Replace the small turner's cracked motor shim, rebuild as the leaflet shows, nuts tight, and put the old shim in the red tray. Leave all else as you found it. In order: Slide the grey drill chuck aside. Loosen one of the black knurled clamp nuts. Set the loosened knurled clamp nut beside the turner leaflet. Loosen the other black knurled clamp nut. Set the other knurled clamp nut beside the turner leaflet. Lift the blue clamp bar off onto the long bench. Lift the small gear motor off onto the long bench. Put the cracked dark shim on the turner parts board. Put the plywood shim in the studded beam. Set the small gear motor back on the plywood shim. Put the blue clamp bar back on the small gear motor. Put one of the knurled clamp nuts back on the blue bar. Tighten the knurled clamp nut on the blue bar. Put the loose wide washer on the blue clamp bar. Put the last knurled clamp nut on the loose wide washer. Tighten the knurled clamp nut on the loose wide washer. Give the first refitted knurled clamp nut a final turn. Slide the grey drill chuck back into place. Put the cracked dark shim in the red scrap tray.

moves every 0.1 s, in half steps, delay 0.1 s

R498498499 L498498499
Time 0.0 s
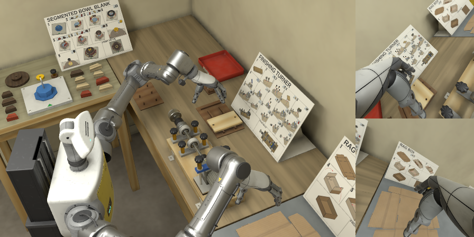C542 R538805488500600500600500503104t509490633i525612635m507613635r489613631e467792422 L505821633500600500400500497104t509510633i525388635m506387635r489387631e424817684

R498496499 L498494499
R497488498e503490502 L497486498e506492499
R497476498e502478501 L497476498e503478499
R497464498e502466501 L497464498e503466499
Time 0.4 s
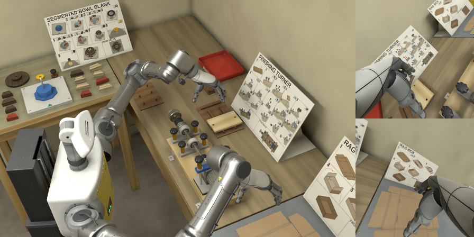C542 R538802488500600500600500503104t509490633i525612635m507613635r489613631e467789422 L505818633500600500400500497104t509510633i525388635m506387635r489387631e424815684

R497454498e502460504 L497454498e506460499
R498444499e503454507 L498444499e509456496
R498446499e503456507 L497448501e509458496
R498456499e502460504 L498456499e506462499
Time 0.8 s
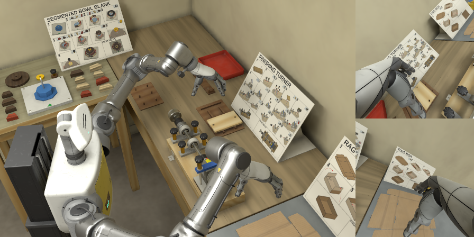C542 R538791488500600500600500503104t509490633i525612635m507613635r489613631e467780423 L505807633500600500400500497104t509510633i525388635m506387635r489387631e425806684

R498460499e503462502 L498458499e506464499
R497458498e503460502 L498456499e506460499
R497454498e502458501 L498454499e504458498
R497454498e502458504 L497454498e506458499
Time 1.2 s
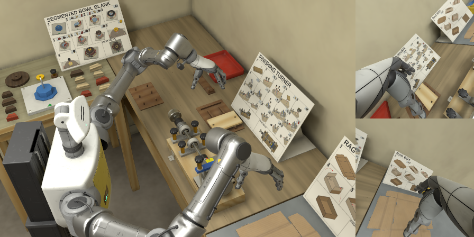C542 R538782488500600500600500503104t509490633i525612635m507613635r489613631e467771423 L505798633500600500400500497104t509510633i525388635m506387635r489387631e425797684

R498456499e503460502 L497456498e506462499
R498458499e503460502 L498456499e506460499
R498456499e502460501 L498456499e504458498
R497456498e503460502 L497454498e506460499
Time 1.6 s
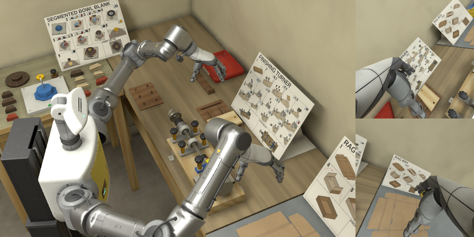C542 R538774488500600500600500503104t509490633i525612635m507613635r489613631e467762423 L505791633500600500400500497104t509510633i525388635m506387635r489387631e425788684

R497454498e503458502 L497452498e506460499
R497454498e503456502 L498452499e506458499
R497452498e503456502 L498454499e504456498
R498452499e502456504 L497454498e504456498
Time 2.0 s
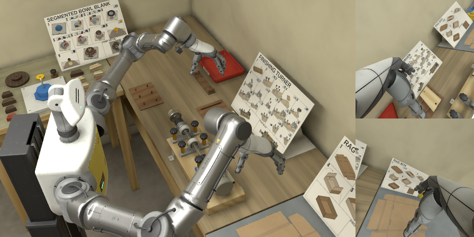C542 R538765488500600500600500503104t509490633i525612635m507613635r489613631e468753423 L505781633500600500400500497104t509510633i525388635m506387635r489387631e425778684

R498456499e502458504 L497456498e506460499
R497462498e502462501 L496460500e503464499
R497470498e502468497 L498468499e502468501
R497482498e503480499 L498480499e502480501
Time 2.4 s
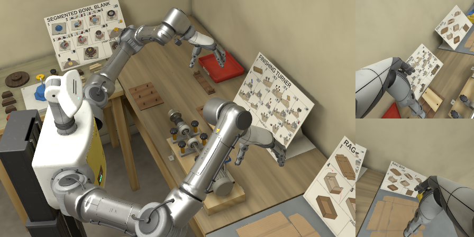C542 R538757488500600500600500503104t509490633i525612635m507613635r489613631e467744423 L505773633500600500400500497104t509510633i525388635m506387635r489387631e424770684

hold
hold
hold
R498496499
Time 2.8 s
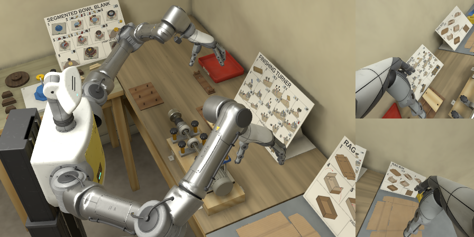C542 R538757488500600500600500503104t509490633i525612635m507613635r489613631e467743422 L505772633500600500400500497104t509510633i525388635m506387635r489387631e424769685

hold
B502499503
L497498498 B510493515
B521486533
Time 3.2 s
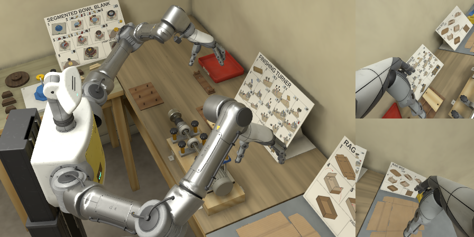C542 R540755491500600500600500506104t509490633i525612635m507613635r489613631e471743423 L503772635500600500400500494104t509510633i525388635m506387635r489387631e423769684

B532479550
B538476558
B538475559
B533479551
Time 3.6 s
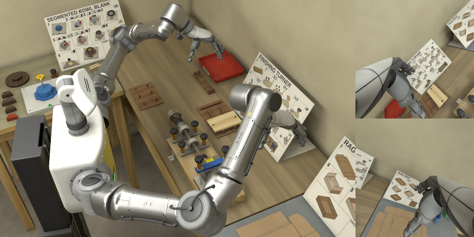C542 R561757508499600500598501520104t509490633i525612635m507613635r489613631e502743432 L504773645499600500402499480104t509510633i525388635m506387635r489387631e415769682

B523485536
B510493517
hold
hold
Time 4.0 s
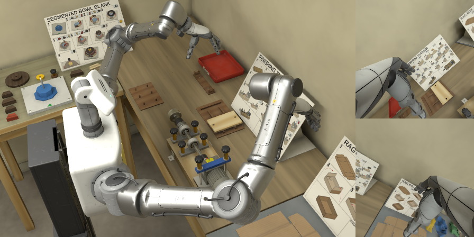C542 R567756516500600500596500526104t509490633i525612635m507613635r489613631e514743436 L501772649500600500404500474104t509510633i525388635m506387635r489387631e410768681

hold
hold
hold
hold
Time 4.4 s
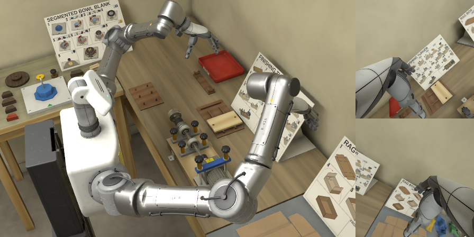C542 R568757517500600500596500526104t509490633i525612635m507613635r489613631e514743437 L502773650500600500403500474104t509510633i525388635m506387635r489387631e411769681

hold
hold
hold
hold
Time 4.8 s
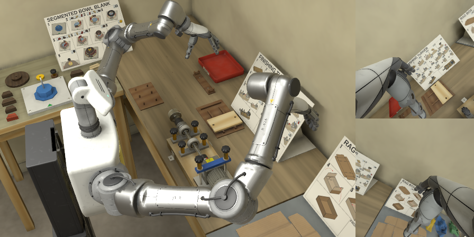C542 R567756516500600500596500526104t509490633i525612635m507613635r489613631e514743436 L501772650500600500403500474104t509510633i525388635m506387635r489387631e411769681

hold
Lr500509501
Lr499540495
Li501500500r500566467
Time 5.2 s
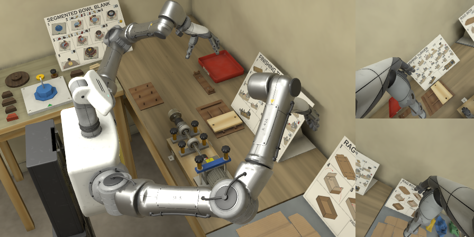C542 R567756517500600500596500526104t509490633i525612635m507613635r489613631e514743436 L501772650500600500403500474104t509510633i525388635m506387635r488404632e411769681

Lr500554446
Lr502524453
Lr501503475
Lr501500491
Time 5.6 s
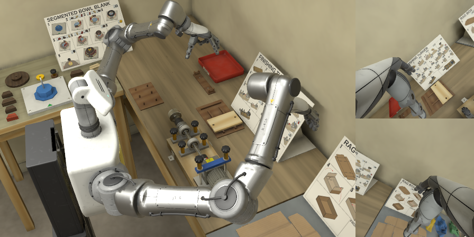C542 R567756517500600500596500526104t509490633i525612635m507613635r489613631e514743436 L501772650500600500403500474104t509510633i526388635m506387635r489457576e411769681

Lr500500496
Lr500500498
L501500498
L507506497504500498500
L515510498505502496500e508498498
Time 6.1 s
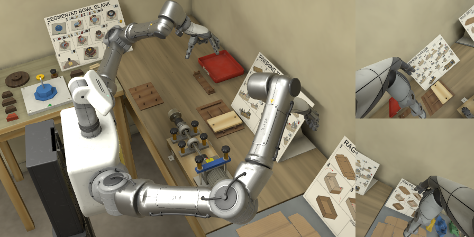C542 R567756517500600500596500526104t509490633i525612635m507613635r489613631e514743436 L502773650500600501403500474104t509510633i526388635m506387635r489457572e411769681

L520516498506502494500e503498499
L524522499508502495500e504500500
L530528497511504493500e510502499
L537532497512508491500e510504499
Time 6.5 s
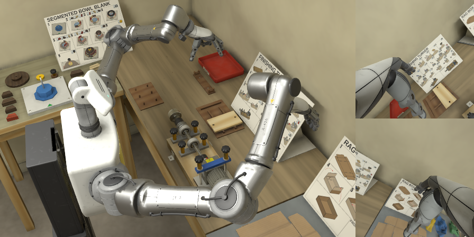C542 R567756517500600500596500526104t509490633i525612635m507613635r489613631e514743436 L507777650503600505403504475104t509510633i526388635m506387635r489457572e412768681

L541538495513510489500e507502500
L540546492516512489500e508500498
L540554489518514490500e507502500
L536560487520518491500e507502500
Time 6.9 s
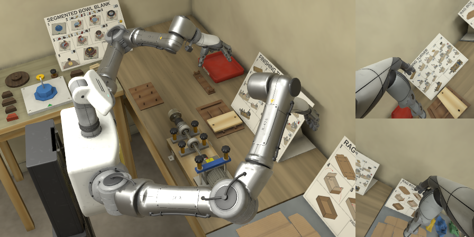C542 R567756517500600500597500526104t509490633i525612635m507613635r489613631e514743436 L516786649510598515402513484104t509510633i526388635m506387635r489457572e413768681

L530568490522520495500e504498500
L518578494523518497500e503496499
L507588500522518502500e504496498
L499592506525518506500e499498502
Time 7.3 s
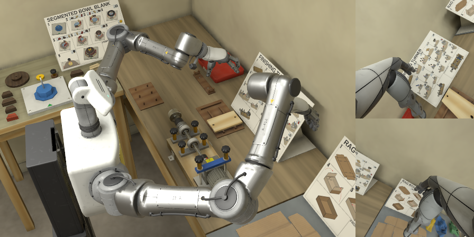C542 R567756517500600500596500526104t509490633i525612635m507613635r489613631e514743436 L522801648515595529401516499104t509510633i526388635m506387635r489457572e413767680

L488598509525520508500e500498500
L486596503524528507500e498490499
L505568484522546499500e498482499
L535516463517564487500e501480498
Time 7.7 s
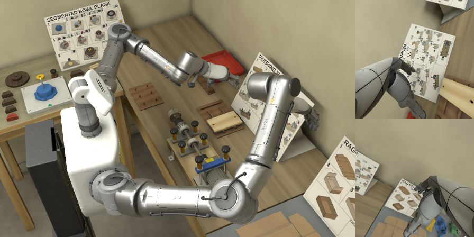C542 R567756517500600500597500526104t509490633i525612635m507613635r489613631e514743436 L521821650517589543402510519104t509510633i526388635m506387635r489457572e413764680

L554468446512574477500e505476496
L554440435511576471500e508478495
L545428431513578468500e508478495
L528426431514580466500e502478497
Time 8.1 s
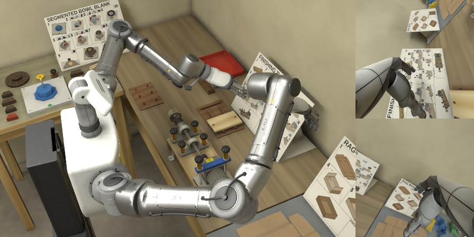C542 R567756517500600500596500526104t509490633i525612635m507613635r489613631e514743436 L533813636556577531433520572104t509510633i526388635m506387635r489457572e413759680

L511428432515580464500
L496432434516578466500
L480438436517576468500
L464448436516576470500
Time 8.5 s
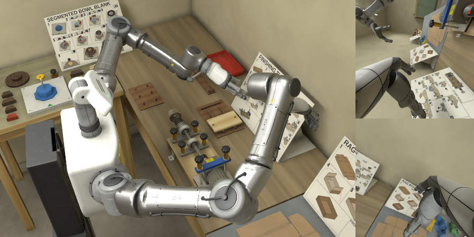C542 R567756517500600500596500526104t509490633i525612635m507613635r489613631e514743436 L535800623580560504480520596104t509510633i526388635m506387635r489457572e413754678

L446466434516576477500
L427496432516576489500e521496496
L409528435520574505500e528500496
L394558451525572520500e533504497
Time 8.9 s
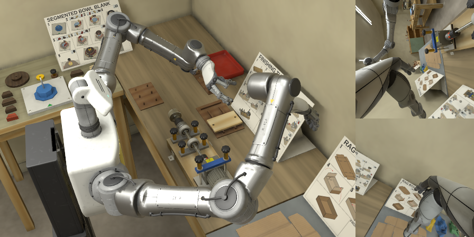C542 R567756516500600500596500526104t509490633i525612635m507613635r489613631e514743436 L522797608579551467534507594104t509510633i526388635m506387635r489457572e414752678

L388572476533566530500e536502494
L389580502539558536500e536502494
L395578525544550539500e540500492
L406570546546544540500e540500492
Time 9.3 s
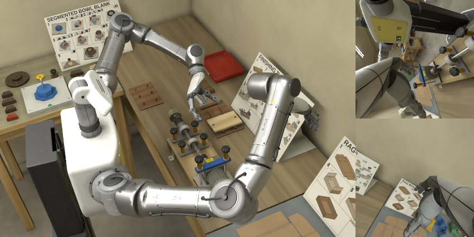C542 R567756517500600500596500526104t509490633i525612635m507613635r489613631e514743436 L498813605548574454571497570104t509510633i526388635m506387635r489457572e418752677

L418558558547536538500e535502493
L431544563545528534500e529502494
L441534565542524531500e530500493
L452524562540520527500e530500493
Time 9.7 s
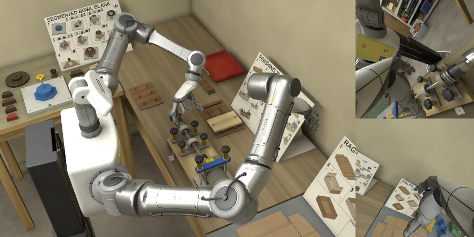C542 R567756517500600500596500526104t509490633i525612635m507613635r489613631e514743436 L478827621516596476587498548104t509510633i526388635m506387635r489457572e422752676

L464516555536514522500e525500494
L473508544531510519500e521502496
L480502532525508513500
L489500522516504508500
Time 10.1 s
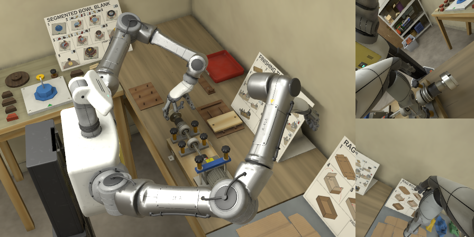C542 R567756517500600500597500526104t509490633i525612635m507613635r489613631e514743436 L471830632502600496591500541104t509510633i526388635m506387635r489457572e425752676

L494498510509502505500
hold
hold
hold
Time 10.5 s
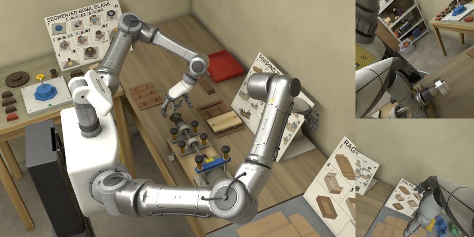C542 R567756517500600500597500526104t509490633i525612635m507613635r489613631e514743436 L471830634500600500592500540104t509510633i526388635m506387635r489457572e426752675

hold
L499496497
hold
L498496496
hold
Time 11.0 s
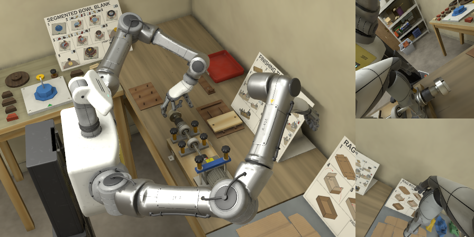C542 R567756517500600500596500526104t509490633i525612635m507613635r489613631e514743436 L471830633500600500592500540104t509510633i526388635m506387635r489457572e426752675

hold
hold
R481498486502498501500 L498506499t500497501i500503501m500503500
R462498474501494503500 L498512499t500494502m500502501
R439498458501490506500 L498514499t500485503i499507502m500506501r500499498
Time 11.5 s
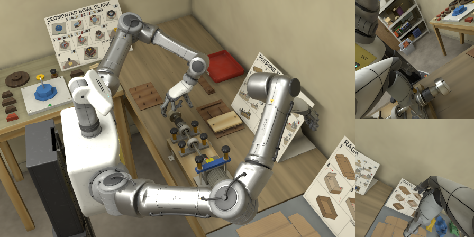C542 R565756515499600500596501527104t509490633i525612635m507613635r489613631e513743433 L471831634500600500592501540103t509509634i526389635m506389635r489457572e426752675

R420498446503488507500 L499516497t500498500i500501500m500502500r500499500
R407498438502486508500 L499520497t500499499i500503499m500505499r500500501
R400500434503484511500 L497524498t500499498i500505499m500506499r500501501
R401512435503482511500 L498526499t501493499i500508499m500509499
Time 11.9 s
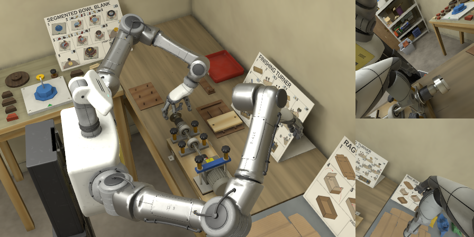C542 R545757503495600502593504537104t509490633i525612635m507613635r489613631e504745418 L471836633499600500592501540089t510501634i525396636m506396635r489456572e427754675

R410532440504482512500 L500528500t501491500i500509500m500510500
R434566455503482514500 L500528500t502490500i500510500m500511500
R461598472503482514500 L500526500t501495500i500505500m500505500
R479616485504484512500 L500524500t501497500i500504500m500505500
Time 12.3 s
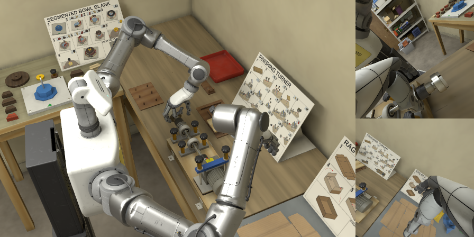C542 R531769494487599503586510549104t509490633i525612635m506613635r489613631e493752403 L471842634500600500592500540067t512490634i525407635m506408635r489457571e429757675

R486620489505484510500 L500522500t501496500i500505500m500505500
R486618489506484509500 L498520499t499500500i500501500m500501500
R486618489506486509500e471536471 L496518500t500491500i500504500m500503500r500500499
R487608490505486508500 L496516500t500499500i500501500m501501500r500499500
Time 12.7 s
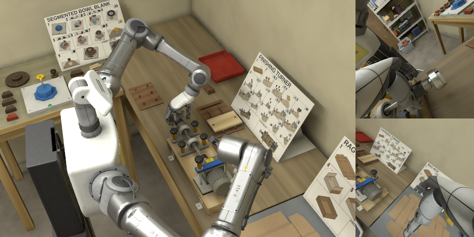C542 R528794492480598505580513559104t509490633i525612635m506613635r489613631e486760396 L471847634499600500592501540060t512487634i525410635m506411635r489457571e431759675

R488596493505488508500 L498514499t500496500i500503500m500503500
R491572495503492507500 L500514500t500502500i500501500m500500501
R493548496502494504500 L500512500t500499500i500501500m500501500
R495524497 Lt501496500i500504500m500504500r500501500
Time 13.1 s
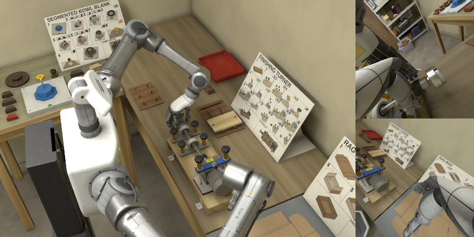C542 R527809491476597505575515564104t509490633i525612635m506613635r489613631e484766393 L471850634499600500592501540056t513485634i525413636m507413636r489456571e432761675

Li500505500m500505500
Lt501496500i500505500m500505500
Lt501496500i500505500m500505500
Lt501496500i500505500m500505500
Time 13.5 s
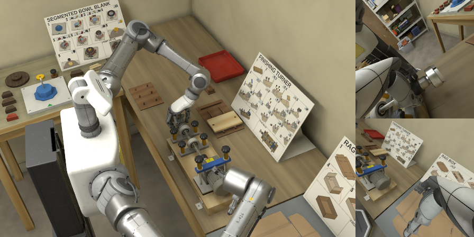C542 R526812491476597506574515565104t509490633i525612635m506613635r489613631e483766393 L471850634500600500592500540046t513480634i525418636m507418635r489457571e432761675

Lt501496500i500505500m500505500
Lt501496500i500505500m500505500
Lt500501500i500505500m500501500
Lt501491498i500505499m500504498r500499499
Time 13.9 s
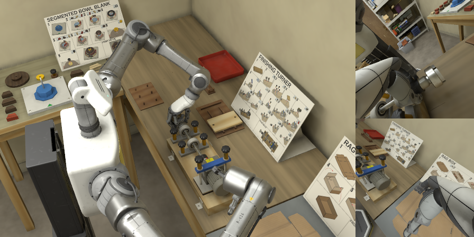C542 R526812491476597506574515565104t509490633i525612635m506613635r489613631e483766393 L471850633500600500592500540039t514478634i526424636m507423636r489457571e432761675

Lt502479495i499509497m500509496r500500497
Lt503471491i498513496m500513495r500500497
Lt502472492r500500497
Lt502472492i499514497m499514496r500500497
Lt502473493r500500497
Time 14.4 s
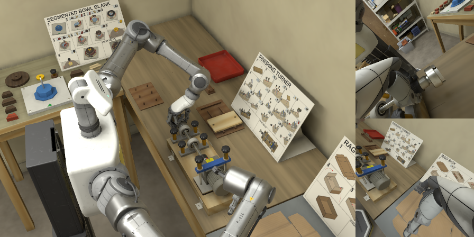C542 R526812491476597506574515565104t509490633i525612635m506613635r489613631e483766393 L471850634500600500592500540035t514475634i525424635m507424635r489456567e432761675

Lt502472492r500500497
Lt502472492r500499497
Lt502472492r500499497
Lt502472492r500499497
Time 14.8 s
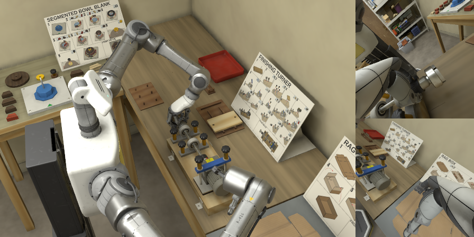C542 R526812491476597506574515565104t509490633i525612635m506613635r489613631e483766393 L471850634500600500592500540035t514476634i526425635m507424635r489456564e432761675

L497500501t502472492r500499498
R496498500 L496500502t502472492
Lt502472492r500498499
Lt502472492
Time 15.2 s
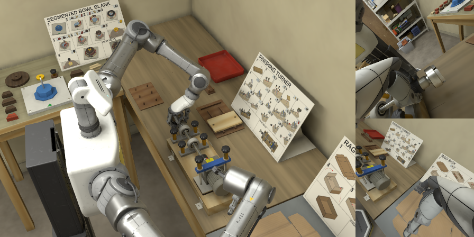C542 R526812490476597506574515565104t509490633i525612635m506613635r489613631e483766392 L471850634500600500592500540035t514476634i526425635m506424635r489455561e431761675

Lt502472492
Lt502472492
L495500504t502472492
L493500512t502472492
L489500519t502472492
L488500523t502472492
